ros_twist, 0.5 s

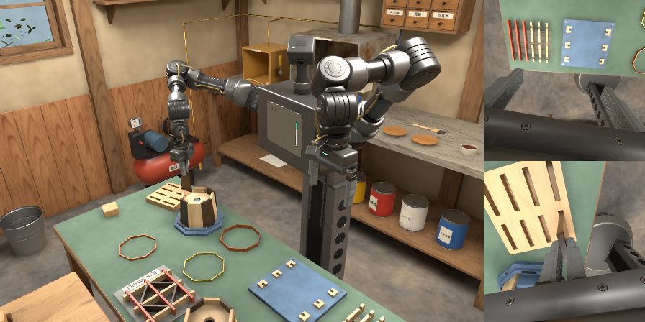R 422 -330 117, 0 0 -100, -90 -45 0, 8. L 380 506 425, 0 0 -100, 0 -100 0, 110. Base. Camera 973 1084 920, -46 -77 -45, -85 53 -3

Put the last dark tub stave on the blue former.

right_twist: {linear: {x: 0.001, y: 0.000, z: 0.118}, angular: {x: 0.00, y: 0.00, z: 0.00}}
right_gripper: {position: 0.000}
left_twist: {linear: {x: 0.000, y: 0.000, z: 0.000}, angular: {x: 0.00, y: 0.00, z: 0.00}}
left_gripper: {position: 0.110}
cmd_vel: {linear: {x: 0.000, y: 0.000}, angular: {z: 0.000}}
